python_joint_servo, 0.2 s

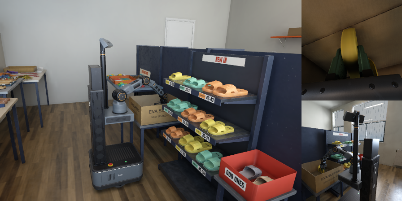R joints -14 60 73 0 40 25, 624 143 628, 12 3 -99, 19 98 5, 23. Torso joints 327. Base. Camera -360 -1817 1375, 37 89 -27, 93 -37 3
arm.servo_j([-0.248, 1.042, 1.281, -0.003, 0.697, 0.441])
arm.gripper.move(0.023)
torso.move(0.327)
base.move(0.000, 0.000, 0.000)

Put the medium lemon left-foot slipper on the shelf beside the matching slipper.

arm.servo_j([-0.250, 1.014, 1.297, -0.003, 0.709, 0.442])
arm.gripper.move(0.000)
